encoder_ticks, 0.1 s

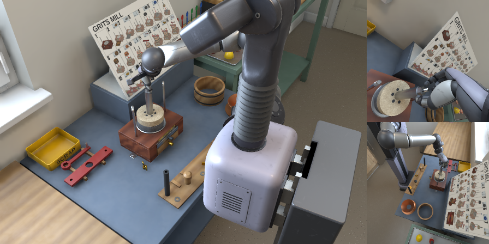R joints 127 70 45 111 58 75 -96, 496 -341 1014, -5 -8 -100, 76 -64 2, 17, tips 13 19 105, 13 60 106, 5 36 62, -8 34 55. Torso joints 828. Base. Camera -55 506 1795, 32 -65 -69, -90 -44 -1
3490,2844,2560,3313,2710,2904,954,17,13,19,105,13,60,106,5,36,62,-8,34,55,828,0,0,2048

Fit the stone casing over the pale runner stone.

3524,2848,2573,3313,2738,2932,923,17,13,19,105,13,61,106,5,37,62,-8,34,55,828,0,0,2048
